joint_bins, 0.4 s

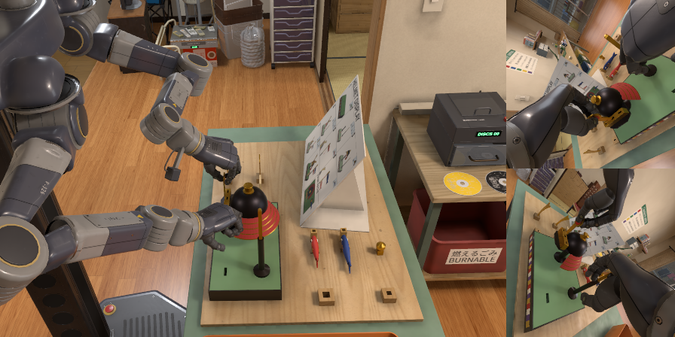R joints 93 84 -137 121 -29 -7 78, 366 -232 191, 33 6 -94, 70 66 28, 32, tips 15 23 124, 24 70 125, 6 70 125, -10 41 66, -21 39 60. L joints -11 63 -86 95 22 -111 73, 387 -78 239, 9 34 -94, -97 23 -1, 0, tips 15 -37 124, 24 -52 126, 6 -52 126, -10 -41 61, -21 -40 55. Torso joints 715. Base. Camera 310 -951 975, 13 77 -63, 98 -19 -3

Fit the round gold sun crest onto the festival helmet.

128 128 128 128 128 128 128 86 128 128 128 128 128 128 128 128 128 128 128 128 128 128 128 129 127 125 129 125 130 129 0 128 128 128 128 128 128 128 128 128 128 128 128 128 128 128 128 128 128 128
